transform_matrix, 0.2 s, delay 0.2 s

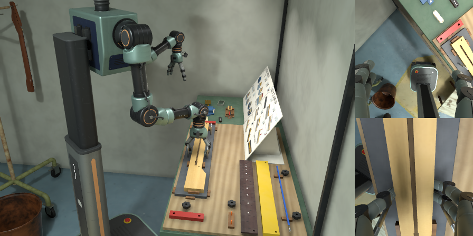R 387 -263 49, -1 -1 -100, 69 -73 0, 56, tips 0 -36 145, 12 36 146, -12 36 146. L 594 182 304, 0 0 -100, 0 -100 0, 126, tips 0 75 145, 12 -74 147, -12 -74 147. Base. Camera -605 -1371 936, 55 72 -42, 79 -61 0
right matrix: 0.726 0.688 -0.007 0.387 0.688 -0.726 -0.012 -0.263 -0.013 0.004 -1.000 0.049; gripper: 0.056; thumb: 0.000 -0.036 0.145; index: 0.012 0.036 0.146; middle: -0.012 0.036 0.146
left matrix: 1.000 -0.002 0.000 0.594 -0.002 -1.000 0.000 0.182 0.000 0.000 -1.000 0.304; gripper: 0.126; thumb: 0.000 0.075 0.145; index: 0.012 -0.074 0.147; middle: -0.012 -0.074 0.147
base: 0.000 0.000 0.000

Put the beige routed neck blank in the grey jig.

right matrix: 0.726 0.688 -0.007 0.387 0.688 -0.726 -0.013 -0.262 -0.014 0.005 -1.000 0.048; gripper: 0.065; thumb: 0.000 -0.042 0.145; index: 0.012 0.042 0.147; middle: -0.012 0.042 0.147
left matrix: 1.000 -0.002 -0.001 0.594 -0.002 -1.000 0.000 0.181 -0.001 0.000 -1.000 0.304
base: 0.000 0.000 0.001
